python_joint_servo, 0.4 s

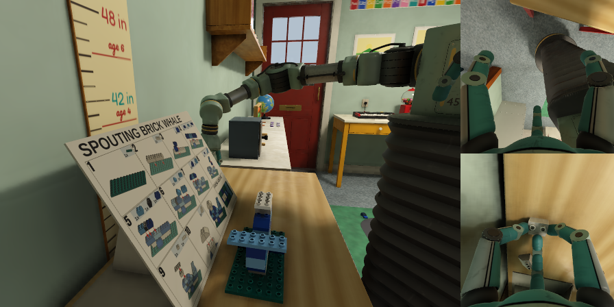R joints 86 65 -111 64 -104 73 34, 500 -590 21, 8 -6 -100, -55 83 -9, 19, tips 0 -23 146, 17 15 145, -5 3 138. L joints 106 31 -71 125 -110 130 -32, 345 114 325, 0 0 -100, 10 -100 0, 142, tips 0 82 147, 71 -41 147, -71 -41 147. Torso joints 323. Base. Camera 806 230 334, -43 -86 -27, -90 44 0
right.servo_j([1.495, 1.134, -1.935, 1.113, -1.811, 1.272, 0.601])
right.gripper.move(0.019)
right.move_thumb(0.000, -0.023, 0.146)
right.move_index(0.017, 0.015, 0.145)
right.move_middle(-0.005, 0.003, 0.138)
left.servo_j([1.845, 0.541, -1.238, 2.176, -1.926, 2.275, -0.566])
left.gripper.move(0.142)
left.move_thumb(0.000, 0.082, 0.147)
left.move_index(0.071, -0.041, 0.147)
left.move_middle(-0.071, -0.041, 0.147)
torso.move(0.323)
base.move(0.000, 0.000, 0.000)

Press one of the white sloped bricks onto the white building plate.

right.servo_j([1.646, 1.194, -1.963, 1.290, -1.911, 1.405, 0.527])
right.gripper.move(0.004)
right.move_thumb(0.000, -0.009, 0.140)
right.move_index(0.007, -0.006, 0.137)
right.move_middle(-0.004, 0.002, 0.138)
left.servo_j([1.845, 0.542, -1.238, 2.176, -1.926, 2.275, -0.566])
